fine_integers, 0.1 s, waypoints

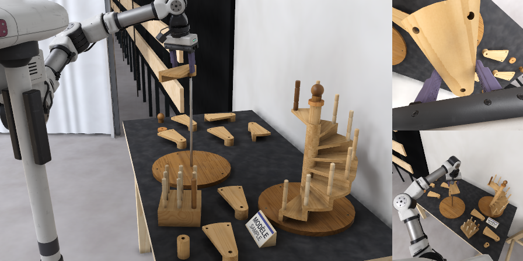R 764 -203 418, 16 -1 -99, 9 100 0, 60. Base. Camera -509 -901 746, 83 42 -36, 45 -89 0
76449,-20326,41760,1271,29800,-109,5998,0,0,0

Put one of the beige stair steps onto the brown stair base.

76402,-20400,41065,1158,29810,-92,5060,-5,-41,3
